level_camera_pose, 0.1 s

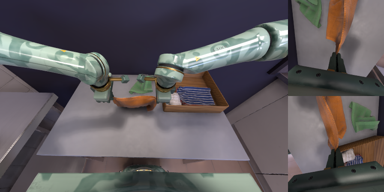R 69 366 275, -2 97 25, 0 -25 97, 3. L -158 367 279, -5 97 25, -1 25 -97, 2. Base. Head 0 52. Camera 1338, 0 79 62, 100 0 0
R517591319498597525500475597003 L460592320495597525499525403002 B500500500 E500500

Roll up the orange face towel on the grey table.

R517597313499598522501478598001 L460597314494597522499522403000 E501500
